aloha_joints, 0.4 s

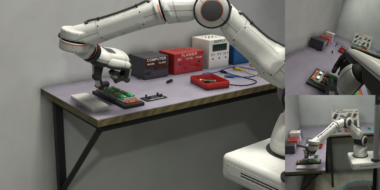R joints -45 41 67 -91 126 102, 624 279 45, 33 -25 -91, -6 -97 25, 7, tips 25 46 155, 25 87 157, 9 62 100, -14 57 89, -31 56 79. Torso joints 346. Camera -713 1162 471, 77 -58 -28, -61 -80 0
[-0.789, 0.716, 1.178, -1.591, 2.202, 1.777, 0.05, 0.025, 0.046, 0.155, 0.025, 0.087, 0.157, 0.009, 0.062, 0.100, -0.014, 0.057, 0.089, -0.031, 0.056, 0.079, 0.346]

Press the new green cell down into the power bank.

[-0.784, 0.719, 1.218, -1.558, 2.151, 1.837, 0.05, 0.025, 0.046, 0.155, 0.025, 0.086, 0.157, 0.009, 0.062, 0.103, -0.015, 0.058, 0.093, -0.030, 0.056, 0.084, 0.346]
